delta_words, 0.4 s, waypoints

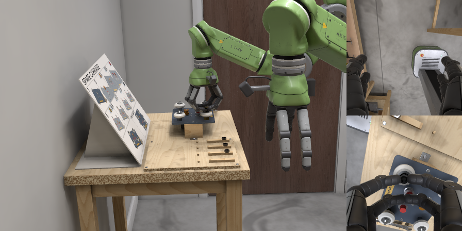R 83 434 1427, -1 100 0, -93 0 -36, 8, tips 18 -12 131, 18 12 131, -18 7 128, -18 -6 128. L 203 327 800, 0 100 0, 1 0 100, 126, tips 18 74 147, 18 -74 147, -18 -74 147, -18 74 147. Base. Camera 1336, -1 30 95, 100 5 0

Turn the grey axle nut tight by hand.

R right 15 down 1 near 2 cw 52 close 8t500505498i500492496m500497499r500502499 L right 0 tipaway 0 B500500500
